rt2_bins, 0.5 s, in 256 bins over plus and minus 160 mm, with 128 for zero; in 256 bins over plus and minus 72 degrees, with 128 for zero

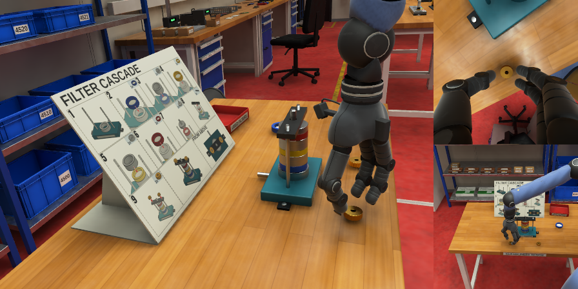R 747 64 887, 0 0 -100, -91 -41 0, 40, tips 0 -32 177, 15 30 178, -15 31 178. Base. Camera 1040 574 1254, -11 -90 -41, -98 16 -9

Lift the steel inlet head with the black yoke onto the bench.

0 130 123 206 128 128 97 135 128 122 128 128 134 128 128 134 128 128 128 128
